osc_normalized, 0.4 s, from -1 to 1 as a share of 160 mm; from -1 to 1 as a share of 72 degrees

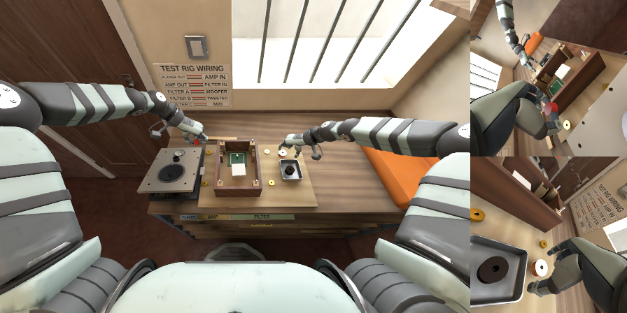R 543 -234 74, 1 0 -100, 53 85 0, 43, tips 12 2 104, 12 76 106, 5 37 60, -8 34 54. L 520 148 164, 0 1 -100, -1 100 1, 9, tips 14 -23 91, 15 -53 92, 6 -37 55, -8 -35 49. Base. Head 0 55. Camera 128 -1 636, 57 0 -82, 0 -100 0

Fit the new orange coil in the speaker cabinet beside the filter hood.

[0.131, 0.022, -0.081, -0.001, 0.003, 0.060, -0.04, 0.005, 0.007, 0.001, 0.000, 0.000, 0.000, 0.003, -0.006, 0.007, 0.000, 0.001, 0.007, -0.004, 0.002, 0.002, 0.000, 0.000, 0.000, 1.00, 0.000, 0.000, 0.000, 0.000, 0.000, 0.000, 0.000, 0.000, 0.000, 0.000, 0.000, 0.000, 0.000, 0.000, 0.000, 0.000, 0.000]
